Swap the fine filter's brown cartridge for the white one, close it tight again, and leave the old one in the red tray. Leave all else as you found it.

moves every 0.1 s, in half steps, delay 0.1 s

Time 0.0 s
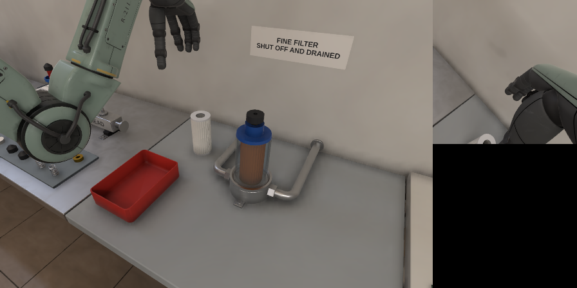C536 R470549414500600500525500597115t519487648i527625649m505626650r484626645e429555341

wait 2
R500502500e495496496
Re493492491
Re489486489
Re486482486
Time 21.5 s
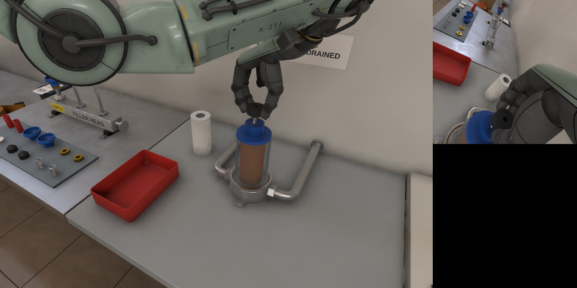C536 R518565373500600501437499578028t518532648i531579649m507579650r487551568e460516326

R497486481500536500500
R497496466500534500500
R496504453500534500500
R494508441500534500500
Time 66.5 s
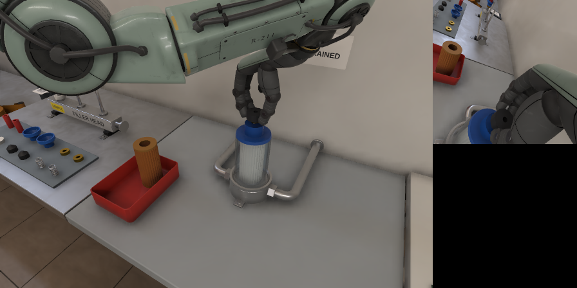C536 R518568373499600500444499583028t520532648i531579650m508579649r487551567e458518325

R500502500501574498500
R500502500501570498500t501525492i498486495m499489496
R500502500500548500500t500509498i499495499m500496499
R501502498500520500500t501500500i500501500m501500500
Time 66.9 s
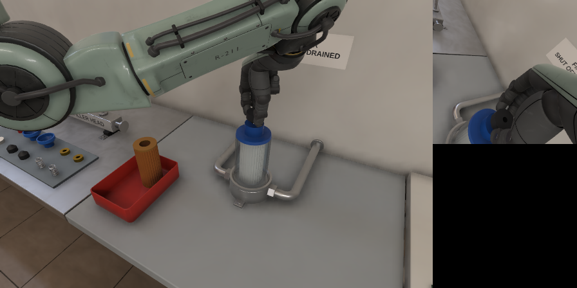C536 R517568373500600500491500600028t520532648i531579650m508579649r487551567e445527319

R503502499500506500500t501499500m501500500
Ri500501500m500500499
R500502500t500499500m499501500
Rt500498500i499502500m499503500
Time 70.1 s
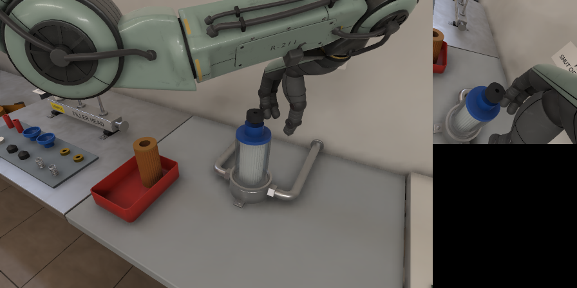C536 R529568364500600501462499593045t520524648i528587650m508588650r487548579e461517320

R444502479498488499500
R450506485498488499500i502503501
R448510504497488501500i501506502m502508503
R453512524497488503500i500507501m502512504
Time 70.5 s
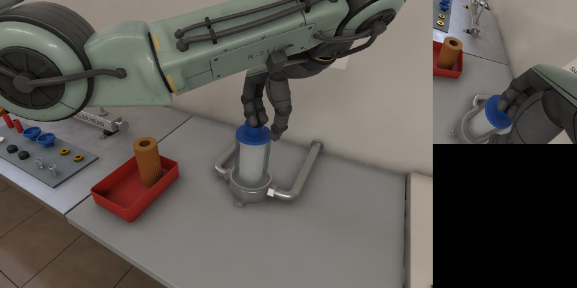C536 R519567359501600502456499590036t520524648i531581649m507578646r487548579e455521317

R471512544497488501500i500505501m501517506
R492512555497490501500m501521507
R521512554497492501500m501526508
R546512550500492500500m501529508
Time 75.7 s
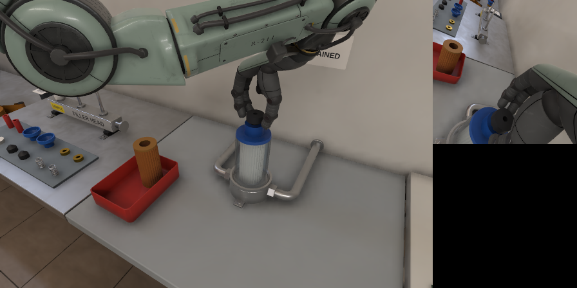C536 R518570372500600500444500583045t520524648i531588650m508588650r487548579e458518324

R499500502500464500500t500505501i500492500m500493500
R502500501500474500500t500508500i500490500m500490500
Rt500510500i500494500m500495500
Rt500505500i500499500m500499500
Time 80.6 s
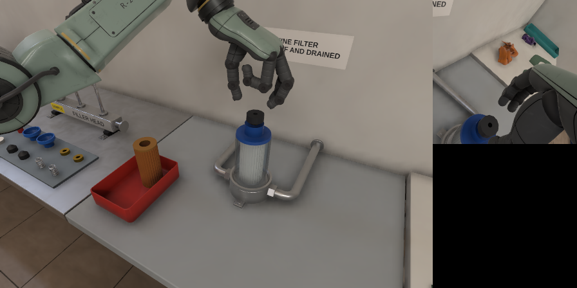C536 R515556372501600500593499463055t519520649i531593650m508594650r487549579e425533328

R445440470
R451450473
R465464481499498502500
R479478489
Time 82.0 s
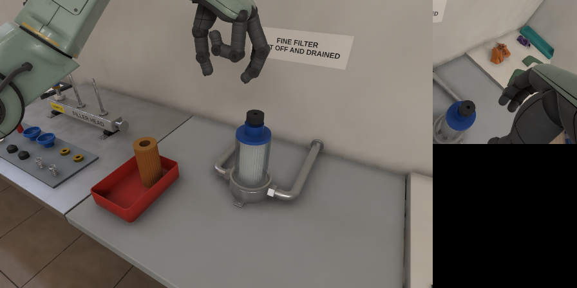C536 R502541364501600500593499464056t519519649i531594650m508594650r487548579e420535325

hold
hold
hold
hold
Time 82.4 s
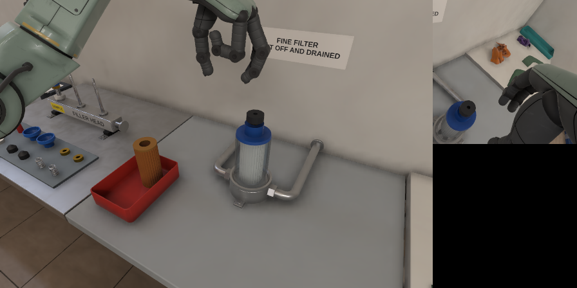C536 R502541364501600500593499465056t519519649i531594650m508594650r487548579e420535325

hold
hold
hold
hold
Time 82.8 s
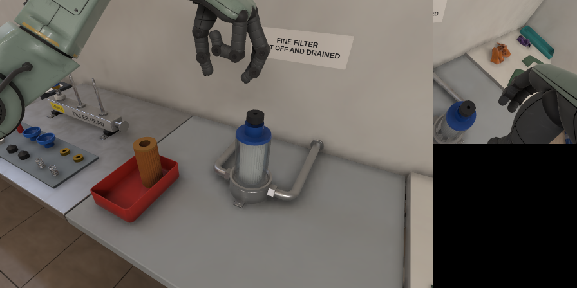C536 R502541364501600500593499465056t519519649i531594650m508594650r487548579e420535325

done
